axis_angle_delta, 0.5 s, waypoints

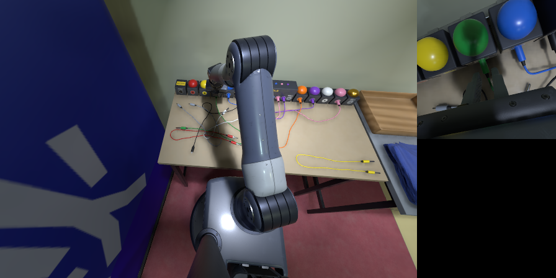R 657 168 62, 37 -2 -93, -6 -100 -1, 21. Base. Head 5 62. Camera 6 160 729, 47 4 -88, 9 -100 0

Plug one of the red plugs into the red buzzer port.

position: -9.6 -2.8 2.8; rotation: 0.02 0.02 -1.00 41.6; gripper: 2.4
